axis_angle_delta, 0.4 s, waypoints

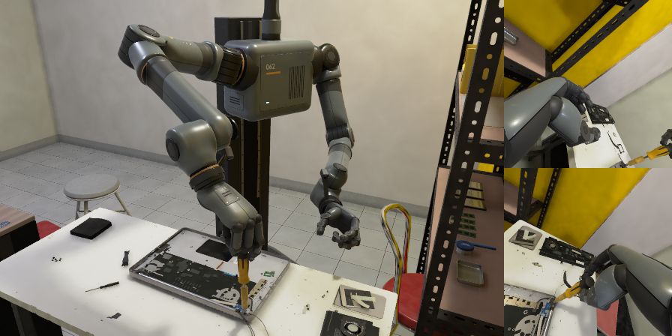R 588 -515 169, 4 1 -100, 98 17 5, 6, tips 17 31 123, 25 62 124, 6 45 63, -14 43 56. L 560 -226 82, 32 -95 -4, -94 -32 9, 40, tips 16 -18 123, 26 -75 124, 6 -75 124, -13 -40 67. Camera 1070 -865 582, -73 57 -38, 61 79 1

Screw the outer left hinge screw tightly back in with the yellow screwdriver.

right position: -0.3 0.1 -0.4; rotation: 0.00 -0.01 -1.00 13.7; gripper: 0.0; thumb: 0.4 1.5 -0.5; index: -0.1 -1.5 -0.6; middle: 0.0 0.0 0.0; ring: 0.0 0.0 0.0
left position: 0.1 0.0 -0.1; rotation: 0.68 0.72 0.14 0.1; gripper: 4.0; thumb: 0.0 0.0 0.0; index: 0.0 0.0 0.0; middle: 0.0 0.1 0.0; ring: 0.0 0.0 -0.1
